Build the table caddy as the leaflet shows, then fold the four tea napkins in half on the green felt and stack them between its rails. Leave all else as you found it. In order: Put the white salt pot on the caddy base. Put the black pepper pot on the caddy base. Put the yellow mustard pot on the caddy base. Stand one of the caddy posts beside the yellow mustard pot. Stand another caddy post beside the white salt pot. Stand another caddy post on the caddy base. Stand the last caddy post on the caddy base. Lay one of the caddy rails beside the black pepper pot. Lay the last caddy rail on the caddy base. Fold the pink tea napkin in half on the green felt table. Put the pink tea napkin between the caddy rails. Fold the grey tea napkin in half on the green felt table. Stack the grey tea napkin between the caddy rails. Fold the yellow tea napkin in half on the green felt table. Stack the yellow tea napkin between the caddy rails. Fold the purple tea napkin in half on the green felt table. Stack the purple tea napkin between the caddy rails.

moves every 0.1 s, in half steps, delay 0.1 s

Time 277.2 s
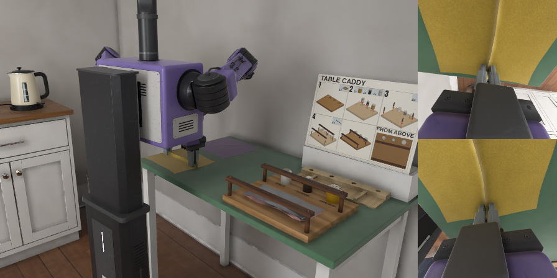C517 R484641609500600500577500564011e530528569 L453641647500600500423500436009e389532653

R502506500500500500497 L500506500498500500497
hold
L500506502498500500505
hold
R502504500500500500497 L500506502500500500497
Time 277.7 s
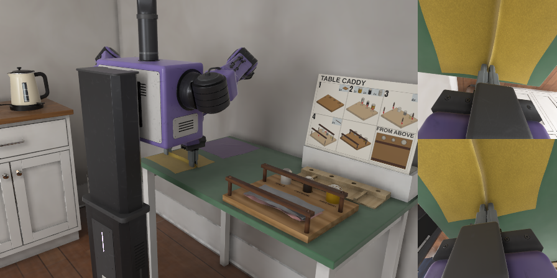C517 R484641609500600500577500564006e530528569 L453641647500600500423500436006e389532653

hold
R502506500
hold
hold
L500506500500500500504
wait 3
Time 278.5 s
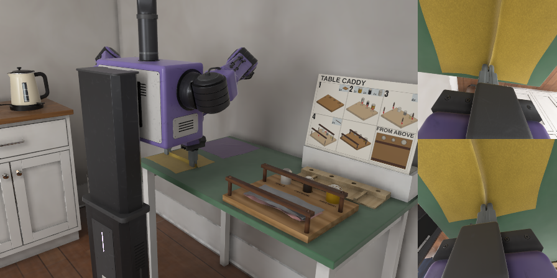C517 R484641609500600500577500564002e530528569 L453641647500600500423500436002e389532653

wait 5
R502500500 L500500500
R502494502 L500496502
R502486502 L500486502498500500500
R504476502 L502478502
R506466502 L502466500
R506460504500498500500 L504460502
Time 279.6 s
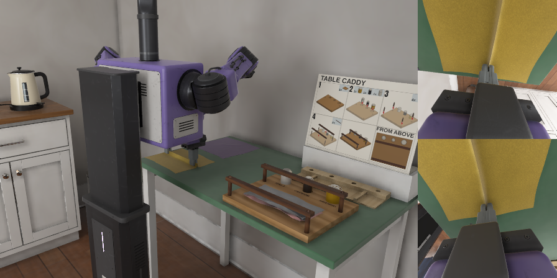C517 R485639609500600500577500564002e530526569 L453639648500600500423500436002e388531652

R510454505 L508454504500498500500
R514450507 L512450507
R518444509e523476481 L517446509
R521442511 L519442511e490480493
R523440511498498500500 L521440511e496484494
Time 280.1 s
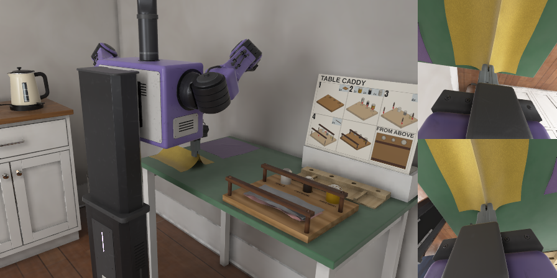C517 R487629610500600500577500564002e533520565 L455629649500600500423500436002e385527650

R525438513 L523438511500498500500
R527440515 L525440513
R531444516 L529442517
R537452520500498500500 L535450518
R543458524 L541458522
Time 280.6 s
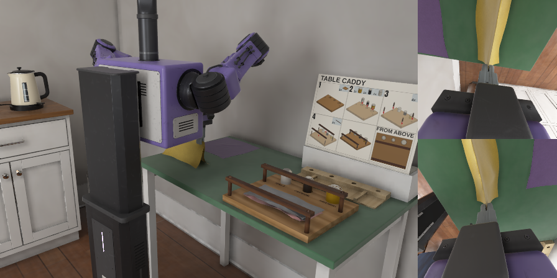C517 R493616614500600500576500565002e538514560 L460616651501600500424500435002e385523649

R552468529 L550468527500498500500
R558476533 L556478533
R564486537e524518491 L562486537500498500500
R568492538e524524495 L568490538
R572494540500498500500 L570492538500498500500
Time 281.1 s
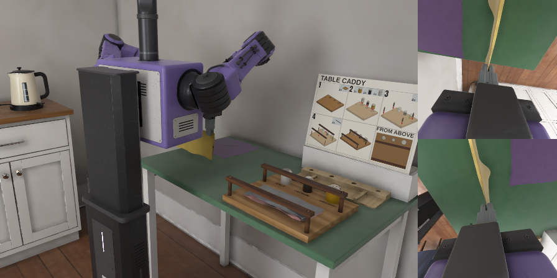C517 R503609620500600500575500566002e542514557 L471609658500600499425499434002e395517650

R572494540 L570494538e565506509
R564498535 L560500533
R551506525 L549506525
R535514514 L533514514
R520522503 L518522505
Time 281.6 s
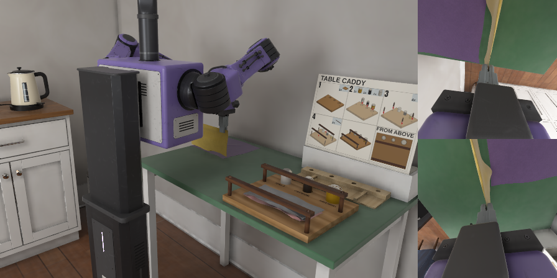C517 R518608628499600499575501566002e546519557 L485608665499600499425499434002e410518652

R501528490 L502528492
R487532481 L485534479
R472534471 L472534469
R466534466e502502500 L466532466
R460530462e502500498 L460530464
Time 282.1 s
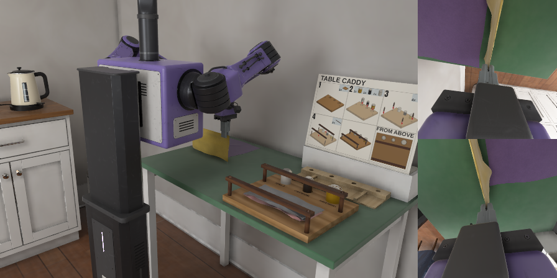C517 R518614626500600500575501566002e547521557 L485614663500600499425499434002e411520653

R456528458 L458528460
R454524456 L454526458
R452524456 L452524456e462506500
R452524458 L452524456
R452526458 L452524458
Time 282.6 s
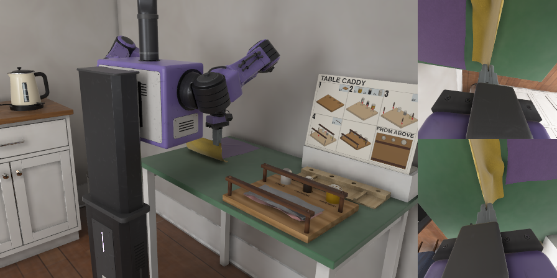C517 R509620617500600500575500566002e546520557 L476620655500600499425500434002e405520653

R456526460 L454526460
R458528460e487502511 L456528460
R460530462e487506513 L458530462
R460532464e485508515 L460532464
R460534466e481506517 L462534466
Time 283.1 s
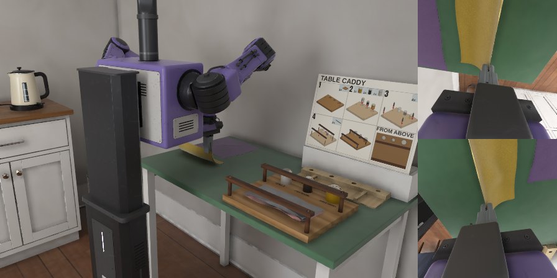C517 R499626609500600500575500566002e543519559 L466626646500600499425500434002e398522652

R462534466e479508517 L462536466
R462534466 L464534468
R464532468 L464532470
R466530470500498500500 L466530472e482520501
R471530474 L468530472
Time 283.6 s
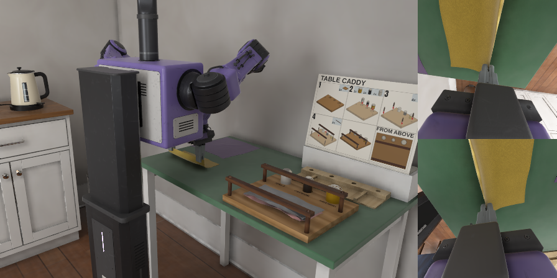C517 R491634601500600500575500566002e538521563 L458634639500600499425500434002e395525653

R475526477 L475526477
R479522481 L479522481
R485516487 L485516487
R489512491 L489512491
hold
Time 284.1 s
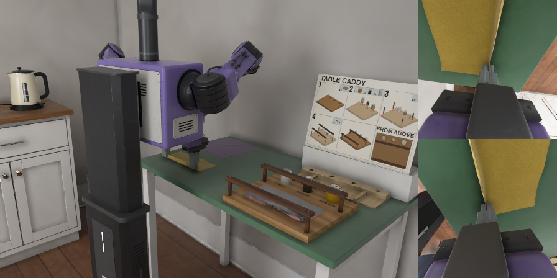C517 R486639597500600500574500567002e533522566 L452639634500600499425500434002e393528653

hold
hold
R496502496500500500510 L496502496500500500510
R492504492500500500516 L492504492500500500516
R487502489 L487502487
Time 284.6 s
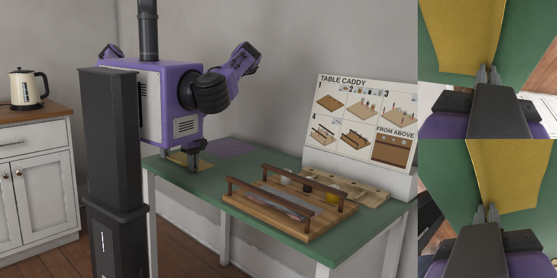C517 R485640596500600500574500567018e532522566 L451640633500600499425500434018e392529653

R485500487500500500506 L485500485500498500506
R483498485e494498502 L483498485
R483498483500500500506 L483498485500500500506
R481498483 L483498485
R483496485 L483496485
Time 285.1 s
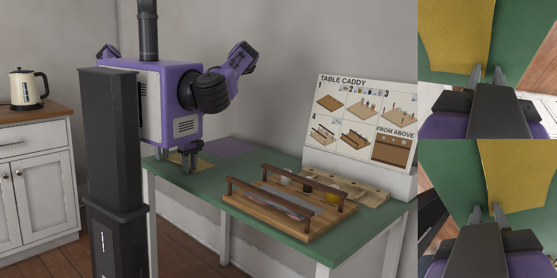C517 R481640593500600500574500567030e531522567 L448640630500600499426500433030e390529652

R487488491 L487488489e476502493
R494478494 L494478494
R498468498 L498466498
R500462500 L500462500
R500464500 L500464500
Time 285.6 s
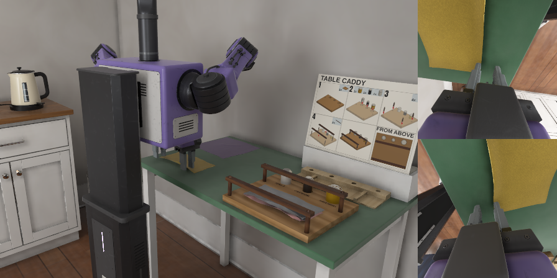C517 R479636591500600500574500567030e529519567 L446636628500600499425500433030e385529651

R502470500 L500470498
R500480498 L500482500
hold
hold
hold
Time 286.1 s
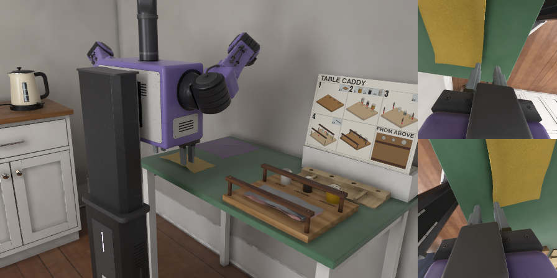C517 R479631591500600500574500567030e530515564 L446631628500600499425500433030e382526649

R504504504 L504502502
R508506506 L506504506
R515510511502500498500e508510502 L513508509502500498500
R519514515 L517512513504500498500
R521518517504502496500 L519518515504500496500
R521522517 L519520515504500496500
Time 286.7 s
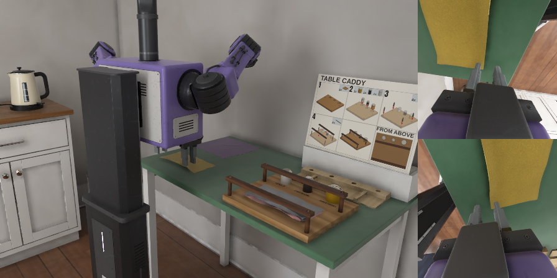C517 R481633593501600500574499567030e532517565 L448633629501600500425501433030e384526650

R517522513504500498500 L517522513
R513524511 L513522509e520512509
R508520506 L508522506e514514507
R504518504 L504518504
R502514502 L500514500
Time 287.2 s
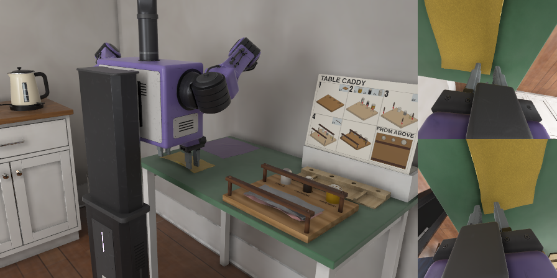C517 R485638595502600502574497567030e531519566 L451637632502600502425503433030e389528652

R500510500 L500510500
hold
hold
R500500500
hold
hold
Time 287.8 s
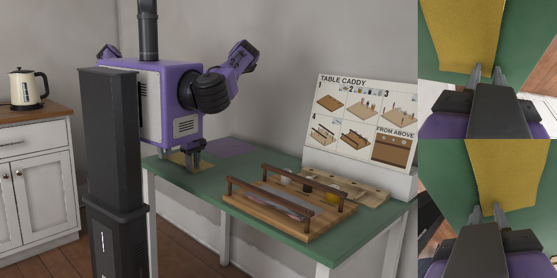C517 R485640596502600502574497567030e531521567 L451640632503600502425503433030e390529653

R500502500 L500500500
L500502500
R500504500 L500504500
R500504500 L500504500
R500506500 L500504500
L500504500
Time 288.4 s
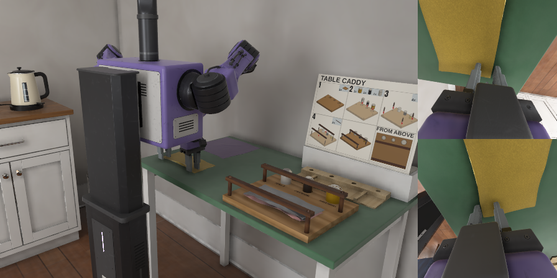C517 R485640596502600502574497567030e531521567 L451640632503600502425503433030e391529653

R502506500500500500497 L502506500502500500497
L504506502
R504506502500500500495 L504504504500500500494
R506506504 L504504504
R506504506500500500495 L504504506500500500495
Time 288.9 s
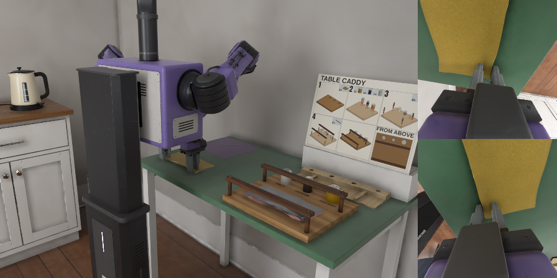C517 R485641596502600502574497567023e531522567 L451641633503600502426504433021e392530653

R508504508 L506504506
R508504508500500500495 L508504508500500500495
R510504507 L509504510
R510504507500500498495 L507504510500500500496
L507504510
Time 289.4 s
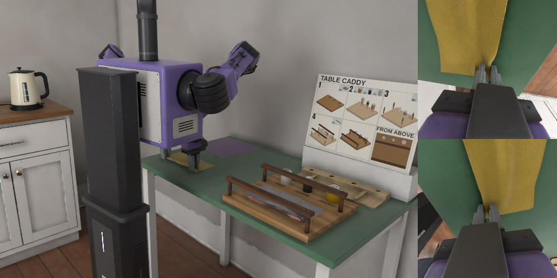C517 R486641597502600502574497567009e531522567 L453641633503600502426504433012e393529653

R508504506500500498497 L504504508500500500497
R508504506500500500500 L504504508
R508504506500500500497 L504506508
L504504508
L502504506500500500497
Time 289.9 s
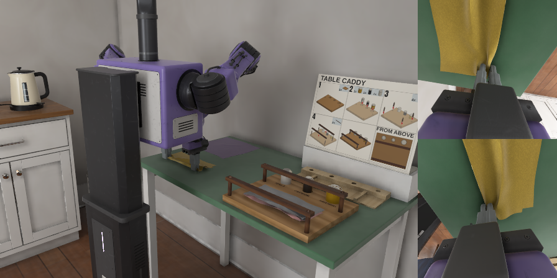C517 R487641598502600502574497567002e532522567 L453641634503600502426504433011e394529653

R504506502500500500504
hold
hold
L500506506500500500497
L500504506500500500504
L500506506500500500504
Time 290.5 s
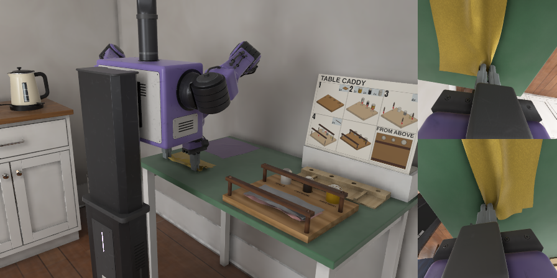C517 R487641598502600503575497567002e532522567 L454640634503600502425504433007e393529653

hold
L500508504
hold
hold
R504500502 L500504506500500502500
R504496502498500500500 L500498506
